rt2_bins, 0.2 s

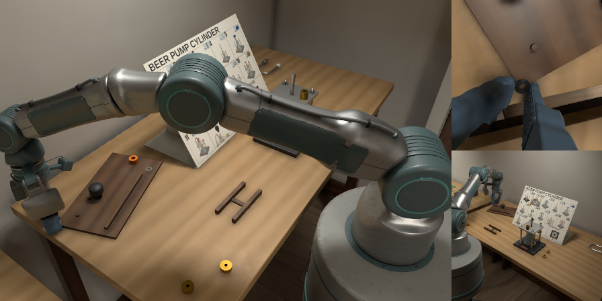R 615 432 12, -16 5 -99, -93 31 17, 16. Base. Camera -65 611 695, 52 -58 -62, -75 -66 0

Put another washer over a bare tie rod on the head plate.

0 125 117 147 128 128 134 216 128 128 128
